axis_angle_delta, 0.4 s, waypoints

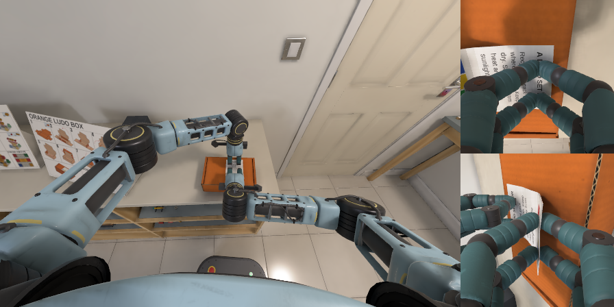R 446 9 897, 77 3 -64, -64 -3 -77, 0, tips 19 -5 131, 19 8 131, -19 8 131, -19 -6 130. L 530 15 884, 0 0 -100, 100 4 0, 0, tips 18 6 129, 19 -3 129, -19 -5 130, -19 4 130. Base. Head 4 52. Camera 128 5 1446, 62 4 -79, 7 -100 0

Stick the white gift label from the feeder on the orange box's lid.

right position: 0.0 0.1 0.0; rotation: 0.83 0.32 0.46 0.2; gripper: 2.0; thumb: 0.0 -1.2 0.0; index: 0.0 1.2 0.0; middle: 0.0 0.9 0.0; ring: 0.0 -1.1 0.0
left position: -0.1 0.0 -0.3; rotation: 0.61 0.72 -0.34 0.3; thumb: 0.0 -1.8 -1.0; index: 0.0 2.6 -1.8; middle: 0.0 2.8 -1.8; ring: 0.0 -2.8 -1.8
base: 0.0 0.0 0.0
